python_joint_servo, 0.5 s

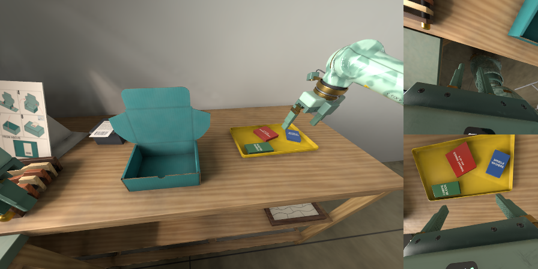R joints 111 69 -80 94 130 -118 62, 547 -425 150, 17 2 -98, 5 -100 -1, 110. L joints 126 74 -86 132 158 -131 108, 378 307 169, -1 0 -100, 0 -100 0, 29. Torso joints 201. Base. Head -9 39. Camera 214 -14 424, 76 -13 -63, -16 -99 0
right.servo_j([1.941, 1.207, -1.402, 1.644, 2.268, -2.059, 1.078])
right.gripper.move(0.110)
left.servo_j([2.195, 1.298, -1.506, 2.297, 2.761, -2.278, 1.878])
left.gripper.move(0.029)
torso.move(0.201)
base.move(0.000, 0.000, 0.000)
head.move(-0.164, 0.684)

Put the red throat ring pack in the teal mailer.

right.servo_j([1.913, 1.070, -1.404, 1.451, 2.262, -2.084, 0.965])
right.gripper.move(0.104)
left.servo_j([2.194, 1.297, -1.506, 2.295, 2.760, -2.278, 1.876])
head.move(-0.168, 0.681)
